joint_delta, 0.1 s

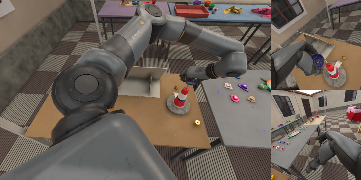R joints -40 39 36 130 -108 46 -141, 422 -349 373, 47 58 -67, 81 -59 6, 96, tips 17 -13 122, 29 106 124, 6 107 125, -18 107 121. L joints 83 54 -91 77 -105 102 -22, 580 268 297, 18 8 -98, 43 -90 0, 46, tips 16 -13 123, 26 -77 124, 6 -75 124, -14 -42 57. Torso joints 790. Base. Head 56 52. Camera 91 62 778, 34 51 -79, 83 -55 0

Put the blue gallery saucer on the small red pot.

R499500500500501500499500 L499479496446486488472485t502476496i499513498m500512497r500501500 B500500500
